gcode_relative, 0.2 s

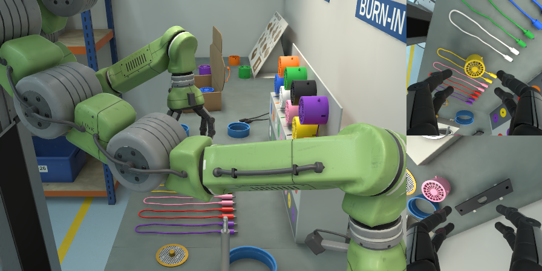R 658 -459 136, 19 -8 -98, 48 88 2, 81, tips 18 -49 147, 18 48 147, -18 49 146, -18 -48 147. L 369 125 133, 8 -15 -98, 88 47 0, 81, tips 19 48 147, 18 -49 147, -18 -49 147, -18 49 147. Base. Camera 432 -842 608, -3 90 -43, 100 2 -2

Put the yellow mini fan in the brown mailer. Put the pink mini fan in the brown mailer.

T1 G91 G1 X-31.9 Y-28.7 Z-1.3 A0.1 B0.5 C-3.4 S81.6
T2 G91 G1 X0.0 Y-0.3 Z0.1 A0.0 B0.0 C0.0 S81.5
